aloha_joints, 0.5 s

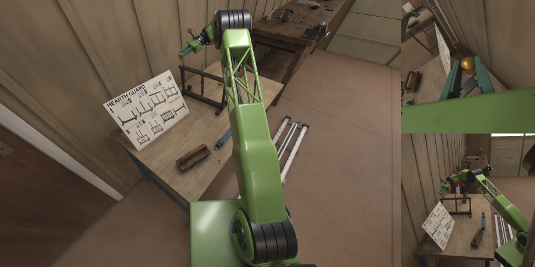R joints -3 58 57 61 100 -116, 1007 264 1038, -41 84 -37, 91 40 -10, 28. Torso joints 573. Base. Camera 15 190 1487, 62 -4 -78, -6 -100 0
[-0.059, 1.014, 0.990, 1.058, 1.741, -2.022, 0.27, 0.573, 0.000, 0.000, 0.000]

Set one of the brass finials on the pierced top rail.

[-0.056, 1.035, 1.017, 1.080, 1.732, -2.153, 0.00, 0.573, 0.000, 0.000, 0.000]
